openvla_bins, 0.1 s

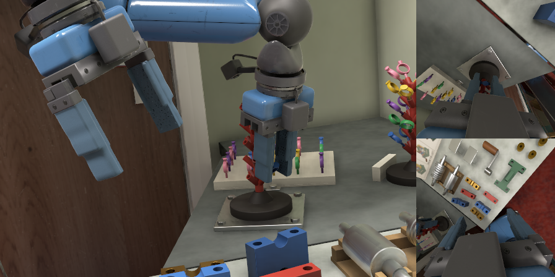R -68 2 599, 44 87 21, -49 43 -76, 94. L 96 44 906, -2 91 41, -81 23 -54, 28. Base. Camera 350, -11 -97 -24

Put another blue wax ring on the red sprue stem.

128 128 128 128 128 128 255 131 123 124 127 127 127 75 128 128 128
